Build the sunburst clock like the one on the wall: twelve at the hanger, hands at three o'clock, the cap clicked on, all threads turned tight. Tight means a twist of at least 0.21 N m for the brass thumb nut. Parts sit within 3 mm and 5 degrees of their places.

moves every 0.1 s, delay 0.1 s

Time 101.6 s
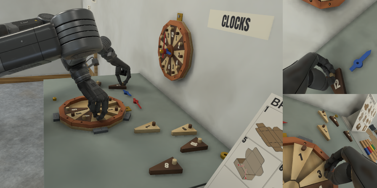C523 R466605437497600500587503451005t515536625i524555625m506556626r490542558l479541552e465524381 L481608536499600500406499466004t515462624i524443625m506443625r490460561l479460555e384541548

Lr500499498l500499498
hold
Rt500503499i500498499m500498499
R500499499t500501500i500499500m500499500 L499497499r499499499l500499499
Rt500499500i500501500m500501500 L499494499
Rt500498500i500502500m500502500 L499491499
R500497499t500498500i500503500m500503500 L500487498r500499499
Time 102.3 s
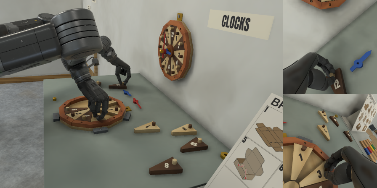C523 R466605437497600500587503451006t515535625i524556626m506556626r490542558l479541552e465524381 L481607536500600500406500466004t515462624i524443625m506443625r490459557l478458551e384541548

R500494499t500497500i500503500m500503500 L500483498
R500489498t500493500i500509500m500508500r500500502l500499502 L500476493e499486498
R501484496t500491500i499511500m500511500r500500504 L499468484501500499500
R511485488t500493499r500499504l500499505e497489484 L499470468501500498500
R526491476501500499500r500500504 L499481451501500497500
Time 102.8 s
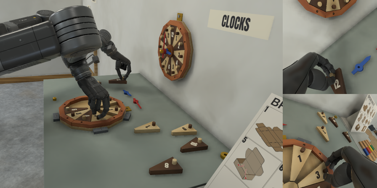C523 R466601436497600500587503450021t515528625i524564625m506564626r490542560l478540554e465522379 L481598534500600500406500466004t515462624i524443625m506443625r490458556l478458551e383536548

R539497465r500500502l501500504 L499493439501499497500
R548499458500499499500r500500502 L500497434502499497500e524492484
R552499455r500500502 L499499433502499497500e528491480
R552499455500499499500l500500501 L498499434501499496500e531493476
R551499455500499498500r500499501 L498499434501499496500e533495473
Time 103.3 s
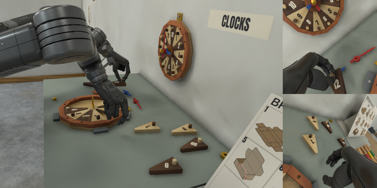C523 R483599422497600500587502451030t515525624i523569626m506570626r490541564l479539559e464522359 L482593509505600503406505466004t515462624i524443625m506443625r490458556l478458551e392531541

R551499455500498498500r500499501 L498499434501499496500e535496469
R551498456e492515464 L499499438501499497500e534495466
R551499456500499499500e493519468 L499499445501499497500
R551500456e494517475 L499502460
R550498458500499498500e495511483 L499508478
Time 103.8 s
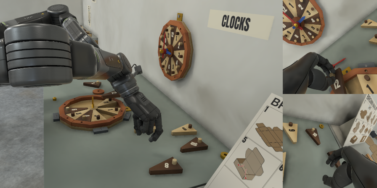C523 R509599400498600500588501453030t515524624i523569626m506570626r490540566l479539559e460528339 L481593477511599505408512464004t515462624i524443625m506443625r490458556l478458551e408528526

R541498465e496506489 L498510494
R528498477
R514498489
R505498496
L499499500
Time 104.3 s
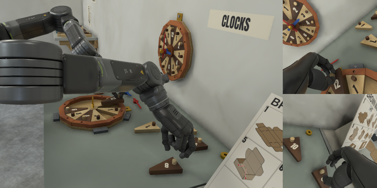C523 R530600382499600500589501454030t515524624i523569626m506570626r490540566l479539559e458531334 L482596468512599505408513464004t515462624i524443625m506443625r490458556l478458551e412530522

hold
hold
L499499501500500499500
hold
R498498502
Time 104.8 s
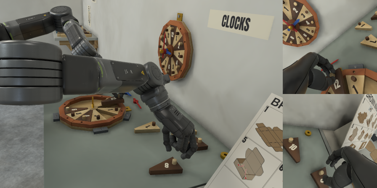C523 R531600382500600500589500454030t515524624i523569626m506570626r490540566l479539559e458532334 L482596468513599505408514464004t515462624i524443625m506443625r490458556l478458551e412530522

R497498503
hold
R498498502
hold
hold
hold
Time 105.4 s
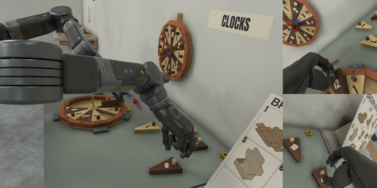C523 R530599382500600500589500454030t515524624i523569626m506570626r490540566l479539559e459531334 L482596468513599505408514464004t515462624i524443625m506443625r490458556l478458551e412530522

L496500501499500500500
L494501501498501500500
L494505501
L496507500
L497507500
L497505499
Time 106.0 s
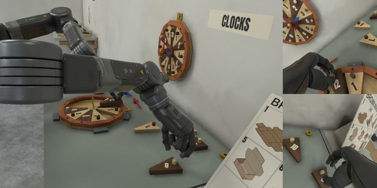C523 R530599383500600500589500454030t515524624i523569626m506570626r490540566l479539559e459531334 L480598469513599503408513464004t515462624i524443625m506443625r490458556l478458551e411531524

L495503499499500502500
L494502499499500503500
L495500500499500503500
L496501500499500502500
L498503500498500503500
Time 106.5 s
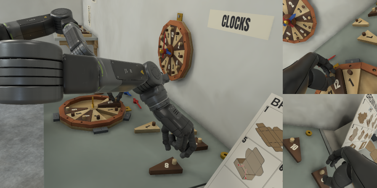C523 R530599382500600500589500454030t515524624i523569626m506570626r490540566l479539559e459531334 L478601468510599503407510464004t515462624i524443625m506443625r490458556l478458551e411532524

L500506501498500504500
L501509501498500506500t502492498i498506499r500499500
L501509501498500506500
L500506500498500504500
hold
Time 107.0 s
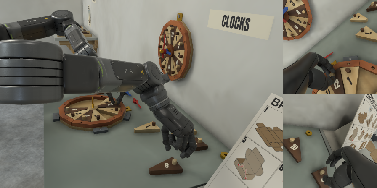C523 R531599382500600500589500454030t515524624i523569626m506570626r490540566l479539559e459531334 L479604468502600499407502464004t516461624i524442626m506443625r490457556l478458551e412535523

hold
hold
R499504500t500504500i500495500m501494499
R499511500
R499516499i500494500m500494500
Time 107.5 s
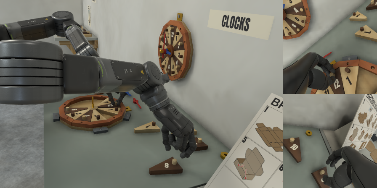C523 R531600382500600500589500454029t515525624i523568626m506569626r490540566l479539559e459532334 L479605468501600498407500464004t516461624i524442626m506443625r490457556l478458551e412535524

R499516500t500503500i500494500m500495500 Lt500493498
R499513500t500503500i500494500m500495500
R499509501t500503501i500494500m500494500
Rt500504500i500494500m500495500
Rt500504500i500494500m500495500
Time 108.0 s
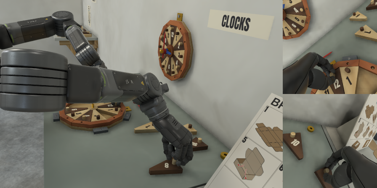C523 R531607382500600500589500454014t515530624i523559626m507559625r490540566l479539559e460535335 L479605468501600499407500464004t515461624i524442626m506443625r490457556l478458551e412535524

R499498500t500506500i500494500m500494500
Ri500495500m500494500
Rt500504499i500497499m500499499
Rt501508497i499496498m499498498r500500498l500500498
Rt501507497i499497498m499499498r500500497
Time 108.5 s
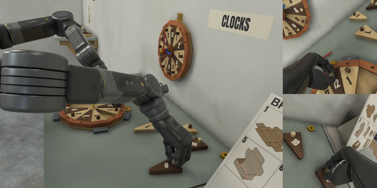C523 R531608382500600500589500454006t515533625i524553627m507554626r490540566l479539559e460535335 L479605468501600499407500464004t515461624i524442626m506443625r490457556l478458551e412535524

Ri499500499l501500497
Ri500502499r500500497 Li498508497m500504499
Rr500500497l501501498
Ri500500499l500500498
hold
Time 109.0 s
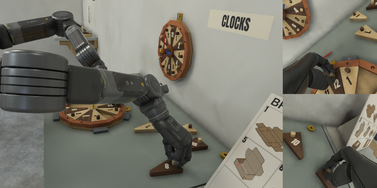C523 R531608382500600500589500454005t515534624i524552626m506555625r490540562l479540556e460535335 L479605468501600499407500464004t515461624i524442626m506443625r490457556l478458551e412535524

Rt500505499i499497499m500496498r500501498l500501498
hold
Rm500495498
R499496500t499506498r499501499l500500499 Lt500497499i499504499m500502499
R498492500t499507498r499501499l500500499 L498498501t500499500i500500501m500501500
R498482500 Lt500501500i500499500m500499500
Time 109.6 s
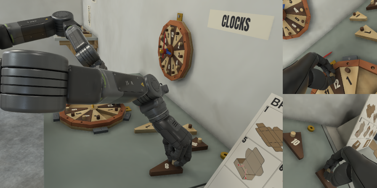C523 R531608382500600500589500454004t516534624i523552625m506555625r490541559l479541553e460535335 L479605468501600499407500464004t515462624i524442626m506443625r490457556l478458551e412535524

R498470500r500501499e496488498 Lt500502500i500499499m500498500
R499459500e495482499 L499497500t500503500i500498499m500497500
R499452501r500501499l500500499 L499495501t500503500i500498500m500497500
R495453505500497499500 L499490501t500508500i500493500m500491500r500501502l500501503
R488460511500493499500t500508498r500500499l500501499 L498485503t500511500i499491500m500490500r500502506
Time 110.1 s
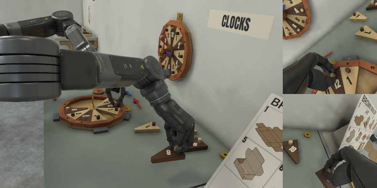C523 R531593382500600500589500454004t515534624i523552625m506555625r490543558l478541552e457529333 L479604468501600498407500464010t515465625i525439626m506440626r490457556l478458551e412535524

R476473522500486499500 L494484512i499493499r500501505l501502506
R463485536500478499500r500500499e492493492 L488489527500499500500r500501503e481492518
R454494545501472499500m500495497e493496492 L480496543500498500500r500500502l500500503e471495529
R450498549501470499500e495498493 L475498554500498500500r500500502l500500502e463498537
R450498549502469499500e498500497 L473499559500498500500r500500502l500500502e456502539
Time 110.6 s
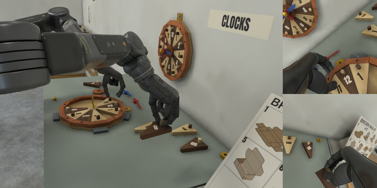C523 R518581395502600501598498481004t515535624i523552625m506555626r490543557l478542551e454525330 L475599477500600499407500463030t515475625i524431625m506430626r490459562l479460557e405531531

R450499548502469499500e500500500 L473499559500498500500r500500502e453503536
R450499547502469499500e501497503 L472500560501497500500r500500502e450504533
R450500548502469499500 L472499559e447506529
R451499548502468500500 L472499560501498501500r500501501e446508525
R451499548503469501500 L473498560500498501500r500501501e446508520
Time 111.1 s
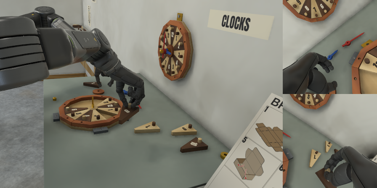C523 R496581416503600504596496528004t515535624i523552625m506555625r490543556l478542551e454523331 L463599504501600499409500459030t515476625i524430625m506430626r490459565l478460559e380533549

R451499548503469501500 L473500558500497501500
R450500548503469501500 L475500554
R451499548502468500500e513498530 L481499542501498500500
R451499548502469501500e513496533 L488498525
R452499547503469501500e512497538 L495499510
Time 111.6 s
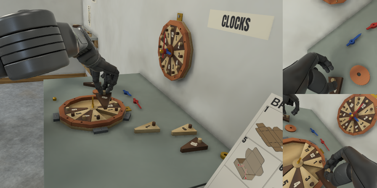C523 R471581441499600509568494574004t515535624i523552625m506555625r490543556l478542551e459522342 L450599533500600499410500456030t515476625i524430625m506430626r490460566l478460559e355538556

R452500547503469502500e512499541
R453501547503470502500e511502547
R453501547502470502500e510505551
R459508540502474501500t499508498l500500499e509511545
R470517529502481501500e508517535
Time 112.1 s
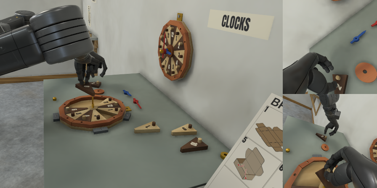C523 R444582467492599509516492598004t515535624i523552625m506555625r490543556l478542551e464521364 L448600537500600500410500455030t515476625i524430625m506430626r490460566l478460559e353539557

R484526515501490501500e507520522 L499498498
R494529504501496501500e506518512
R499526499e503514507
R500518498
R500509499
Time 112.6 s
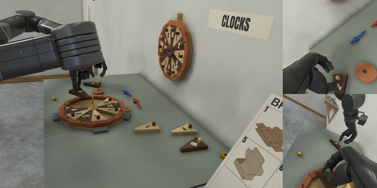C523 R436594475489599509497491600004t515535624i523552625m506555625r490543556l478542551e467529375 L448599537500600500410500455030t515476625i524430625m506430626r490460566l478460559e353539557

R499503499
hold
hold
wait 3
R501500498
R501500497
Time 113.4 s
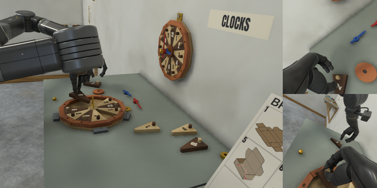C523 R436596475489599509497491600004t515535624i523552625m506555625r490543556l478542551e468531375 L448599537500600500410500455030t515476625i524430625m506430626r490460566l478460559e353539557

hold
hold
hold
R498499500498503499500
R497499501497505498500
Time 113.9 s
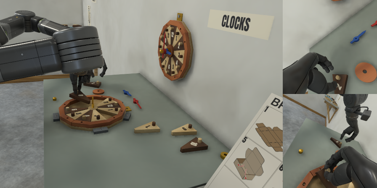C523 R436597475489599509498491600004t515535624i523552625m506555625r490543556l478542551e468531375 L448599537500600500410500455030t515476625i524430625m506430626r490460566l478460559e353539557

R497500501496507497500
R497500501497507497500
R498503499498505498500
R499506499
R501508498
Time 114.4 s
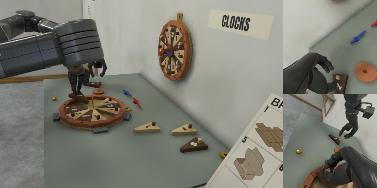C523 R435597476493600505507496600004t515535624i523552625m506555625r490543556l478542551e467528379 L448599537500600500410500455030t515476625i524430625m506430626r490460566l478460559e353539557

R502506497499500499500
R503503496498500498500
R503501496498500497500
R503500496
R502501497499500498500
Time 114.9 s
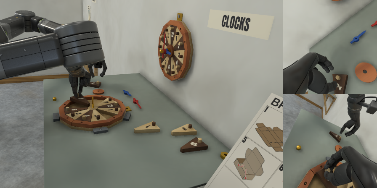C523 R437600475495600502507498600004t515535624i523552625m506555625r490543556l478542551e467529379 L448599537500600500410500455030t515476625i524430625m506430626r490460566l478460559e353539557

R500503498498500497500
R498506500497500496500e497494512
R497509501496500495500e497496516
R497510501496500495500e497498516
R498506500497500496500
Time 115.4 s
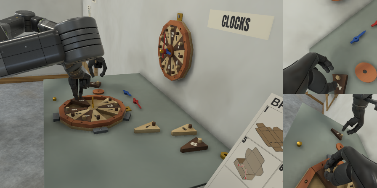C523 R437604475502600497507502600004t515535624i523552625m506555625r490543556l478542551e466528383 L448599537500600500410500455030t515476625i524430625m506430626r490460566l478460559e353539557

hold
hold
R499499498
hold
L500502499t500494500i500505500m500506500
R500499499 L500509498
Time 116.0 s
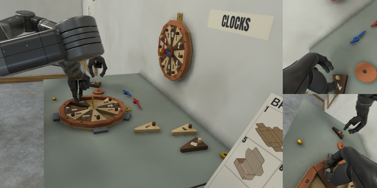C523 R437605475504600496507504600004t515535624i523552625m506555625r490543556l478542551e466527386 L448599537500600500410500455030t515476625i524431625m506430626r490460566l478460559e353539557

L500514498t500494500i500505500m500506500
L500517498t500495500i500505500m500506500
Rt498508497i500498500m500494498 L501515499t500495500i500505500m500506500
L500511498t500495500i500505500m500506500
L499506498t500495500i500505500m500506500
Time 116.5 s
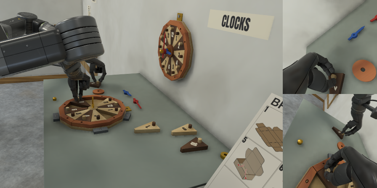C523 R437605475504600496507504600004t515535624i524552626m506555625r490543556l478542551e466528386 L448607537500600500410500455012t515467625i524439625m506441626r490460566l478460559e355541557

Lt500495500i500505500m500506500
Rt500506498i499499499m500495497l501500501 Li500505500m500506500
Rr500500501 L500499499t500496498i500502499m500502498
Rl501499502 L500499499500499500500t501491496i499503498m500503497r500500498l500500499
Rm499496498r500499501 Lt501489496i499503498r500500497l501500497
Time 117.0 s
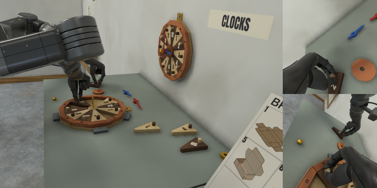C523 R437605475504600496507504600005t514534624i523553625m507555625r490543557l478542551e466527385 L448608537500600500411500455005t515465625i524443626m507445626r490460566l478460559e355542557

Lt501490497
Rt500505499i500499500m500497499 Li499505499r500500497
Rt500501500m500499500 Lt500492498r500500497l500500498
R499498499t500499500i500501500m501500500r500501500
Rt500499500m500501500 Li498506498r500500497l500500498
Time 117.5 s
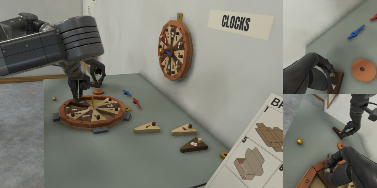C523 R437605475504600496507504600006t514533624i524553626m506556626r490542558l478541552e466528386 L448608537500600500411500455004t515462624i524442626m507446625r490460561l479460555e355542557

Rt500498500i500502500m500502500 L499498499
R499496499t500498500i500503500m500503500 L499494499r500499497l500499498e499495500
R500490499t500495500i500507500m500507500r500499501 L499488499
R500478498t500490500i500514500m500512500r500500502l500500502 L500477499
R503469497500501500500t501493500r500498505l501498503 L500466499t501492497r499499498l500499498
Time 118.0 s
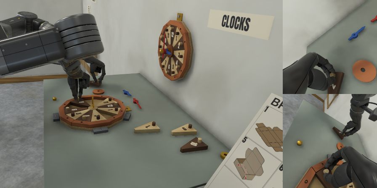C523 R437602475504600496507504600016t514529624i524559625m507561626r490542558l478541553e465526385 L448605537500600500411500455004t515463624i524442626m507446625r490459558l479459553e355540557

R515467493500506501500t501497500l501498505 L500457498
R531472488501511501500r500500503 L500455495501501500500
R549483481501517501500r500500502l500500503e500493470 L504462483500503499500r500498499e504484496
R559493477501521500500r500500502e500497470 L509473468500506499500
R565498475500523500500r500499503e501502472 L514485452500509498500
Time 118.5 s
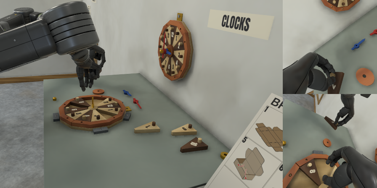C523 R451590470502600496524503597030t515524624i524569626m507569626r490541564l479539558e464520375 L449587533501600500410501457004t515463624i524442626m507446625r490458556l478458551e354535556

R565499475501523500500r500500502l500500501e501505476 L517494441500511498500
R565499476501523500500r500499501e501506479 L518498435499512497500
R564499476501523499500e500504484 L518499434499512497500
R564499475500524499500 L518499435499512497500
R564499476501523499500 L518499435499512498500m499502500
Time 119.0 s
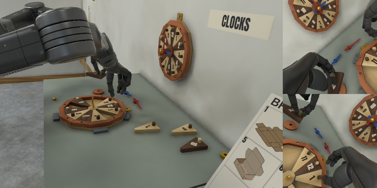C523 R484590458500600497560502580030t515524624i524569626m507569626r490540566l478539559e465522363 L458585504505600499403504475004t515463624i524442626m507446625r490457556l478459551e370528551

R565499476501523500500 L518499435499512497500
R564499476501523500500e502506502 L519499435499512497500e545494473
R564499476501524499500e502504507 L519499435498513497500t500494498m500501500e542494471
R563498477500523498500e503506512 L518499436498513498500t500495499i499505498m501500500r500500501l500500501e541495467
R563498477500523499500e505511516 L518499436498512497500r500501502
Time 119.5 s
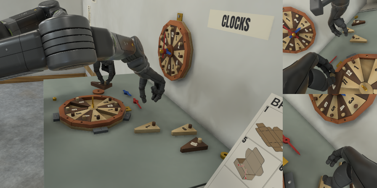C523 R517590446499600498587502549030t515524624i524569626m507569626r490540566l478539559e466525362 L468585471508600496400508496004t515463624i524442626m506446626r490457556l478459551e393525539

R563499477501523499500e506513522 L518500437498511497500
R562500477501523499500e505514529 L515506444498510497500t501494498l501501501
R558504479500521498500 L512515455499509498500t501493497m500501499
R542511486500515498500 L507521474t501492497i499505498l501500500
R525520492500510499500 L502526490i499506498m500502499r500499499l500499499
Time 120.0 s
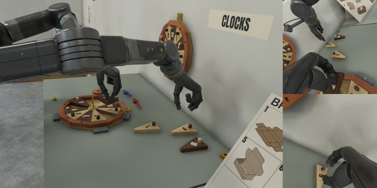C523 R548591435499600500599501513030t515524624i524569626m507570626r490540566l478539559e468532373 L477588443511599492402512514004t515463624i524442625m507445625r490458558l478459552e411526522

R510520498 L499521499499501500500
R502514501 L498513501
R498506501 L498504501500500499500r500499499
R498502500500500499500
hold
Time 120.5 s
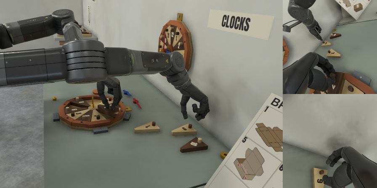C523 R552599433500600500600501507030t515524624i524569626m507570626r490540566l478539559e469539379 L477597442511599492402512514004t515463624i524442625m507446625r490457556l478458551e414533520

L499499500
hold
hold
R498499501 L499499501
R497498502
L498499502
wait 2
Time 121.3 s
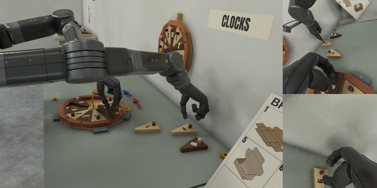C523 R552599434500600500600500507030t515524624i524569626m507570626r490540566l478539559e469539379 L477597442511599492402512514004t515463624i524442625m507446625r490457556l478458551e414533520

L499499500
hold
L499499501499498500500
L500500503499494500500
L500503504499493500500
L499506502
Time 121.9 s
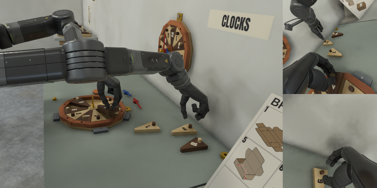C523 R552599434500600500600500507030t515524624i524569626m507570626r490540566l478539559e469539379 L477597443511599491401512509004t515463624i524442625m507446625r490457556l478458551e414533520

L498507501
L497507501500500501500
L496505502t502493498e500498499
L496502503501500502500e500495498
L495500503502500502500e500497499
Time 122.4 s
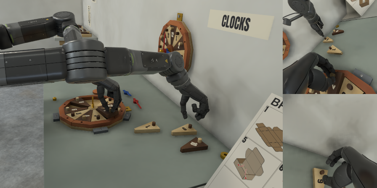C523 R552599434500600500600500507030t515524624i524569626m507570626r490540566l478539559e469539379 L476601444510599491401511507004t515463624i524442625m507446625r490457556l478458551e415535520

L496501503502500503500e500499500
L497501502502500502500t501494499m500501500
L499503500503500503500t501495499i499505498r500501500
L500507499504500504500m499500500r500501501l501501501
L501509498504500505500
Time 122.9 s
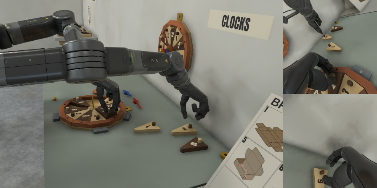C523 R552599434500600500600500507030t515524624i524569626m507570626r490540566l478539559e469539379 L475602445505600495400506508004t515463624i524443625m507446625r490457556l478458551e415534519

L501508499503500505500r500501502
L500504499
hold
hold
R498505501t500502500i500497500m500497500
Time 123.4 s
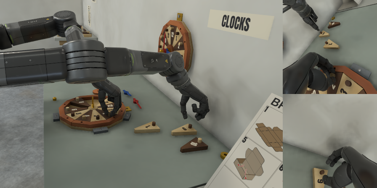C523 R552599434500600500600500507030t515524624i524569626m507570626r490540566l478539559e469539379 L476605444500600499400500508004t515463624i524443625m506446625r490458558l479459552e417534515

R499512500t500505500i500494500m500494500
R499517500
R499516500t500505500i500494500m500494500
R498513500t500504500i500494500m500494500
R498509500t500504500i500494500m500494500
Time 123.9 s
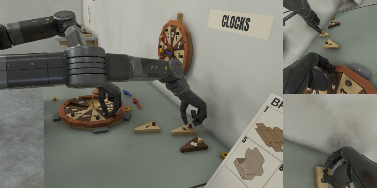C523 R552606434500600500600500507018t515530624i524562626m507563626r490540566l478539559e469542379 L476605444500600499400500508004t515463624i524443625m506445625r490458558l479459552e417534516

R499504500t500504500i500494500m500494500
Rt500504500i500494500m500494500
Rt500504500i500494500m500494500
R498498500t500501499i500498499m500498499
Rt500506498i499498498m499497498r500500499l501500499
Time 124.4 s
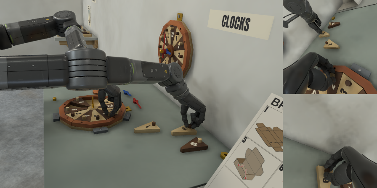C523 R552608434500600500600500507006t515533625i524554626m507555627r490540566l478539559e469544380 L476605444500600499400500508004t515463624i524443625m506445625r490458558l479459552e417534516

Rt501510497i499497498m499496497r500500497l501500497
hold
R499496500i499496499r500500497 Lt501497499i499502499
R498492500r500500497l501501497 Lt500501500i500501500
R498483500e499489502 Li500499500m500499500
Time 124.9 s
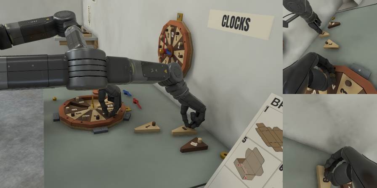C523 R552608434500600500600500507004t516535624i524555625m506554625r490540563l479539557e469544379 L476605444500600499400500508004t515463624i524442625m506445625r490458558l479459552e417534516

R498471500r500500497e499485501 Lt500502500i500498500m500498500
R495462503500498499500t500508497r500500497l500500498e498481497 L499497501t500502500i500497500m500497500
R489462505500496500500e498482493 L499494501t500503500i500497500m500496500
R476469511500491499500e497478485 L498489502t500508500i500492500m500490500r500500502l500501502
R459482519501484499500t500507498i499495498r500501498l500501499 L497483504t500511500i500489500m500487500r500501505l500501503
